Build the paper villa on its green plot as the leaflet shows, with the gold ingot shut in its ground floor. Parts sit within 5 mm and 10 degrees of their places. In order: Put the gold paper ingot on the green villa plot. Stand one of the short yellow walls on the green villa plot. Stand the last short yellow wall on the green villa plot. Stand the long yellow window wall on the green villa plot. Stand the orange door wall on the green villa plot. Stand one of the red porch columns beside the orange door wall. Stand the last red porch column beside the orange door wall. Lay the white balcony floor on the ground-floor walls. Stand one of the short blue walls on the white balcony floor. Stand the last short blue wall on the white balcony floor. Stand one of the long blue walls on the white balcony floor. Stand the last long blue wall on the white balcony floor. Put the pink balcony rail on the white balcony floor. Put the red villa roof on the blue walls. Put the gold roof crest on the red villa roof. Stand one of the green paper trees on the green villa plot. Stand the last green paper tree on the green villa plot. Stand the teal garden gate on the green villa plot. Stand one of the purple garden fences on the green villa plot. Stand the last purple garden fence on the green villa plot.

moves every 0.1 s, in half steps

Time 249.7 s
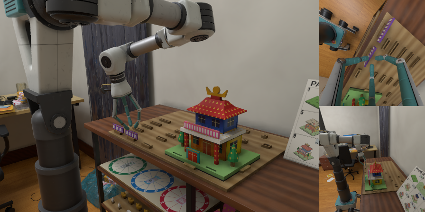C515 R467589505517597515574478564023t500482699i515509699m485509700e527490452

R498512500
R498526500
R498536500
R498534500502500498500
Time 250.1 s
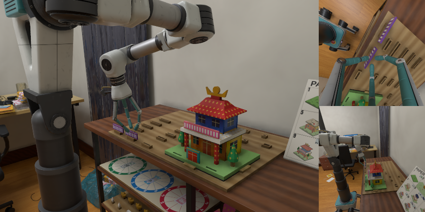C515 R467592505517598515574478564023t500482699i515509699m485509700e527492452

R498524500
hold
R498502500500500500500
Rt500503500i498499500m503498500
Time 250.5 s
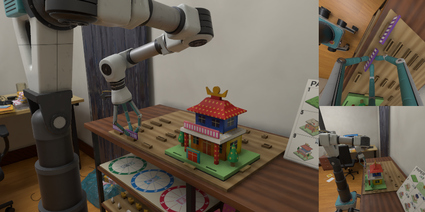C515 R467596505517597515574477563023t500482699i515509699m485509700e526493453

Rt500505500i496497500m505497500
Rt500505500
Rt500505500i496497500m505497500
Rt500505500i496498500m505497500
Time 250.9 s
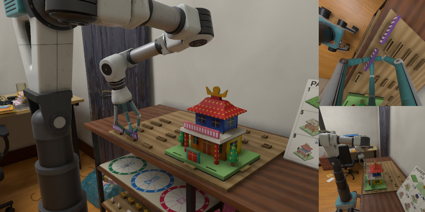C515 R467596505517597515574477563011t500488700i511506700m490506700e526493453

Rt500505500i496498500m505497500
Rt500499500i495497500m505497500
Ri495497499m506496499
Rt500499499i495496499m505496499
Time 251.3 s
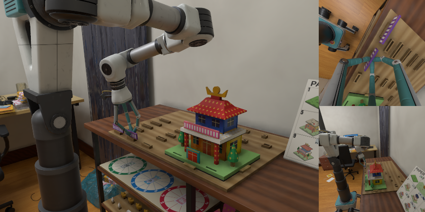C515 R467595505517597515574477563005t500487700i507504700m495504700e526493452

Rt500502499i499499499m502498499
Rt500507498i494496498m506495497
Rt500511497i489493495m512492494
hold
Rm511493495
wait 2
R498482502
R500466498
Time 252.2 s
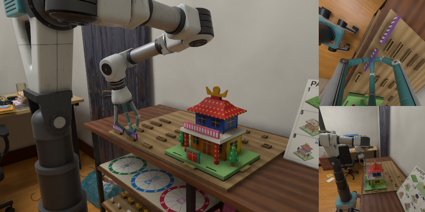C515 R467595505517597515574477563002t500489699i505504699m496503700e527493452

R510450486
R525446467
R550458437
R570470414
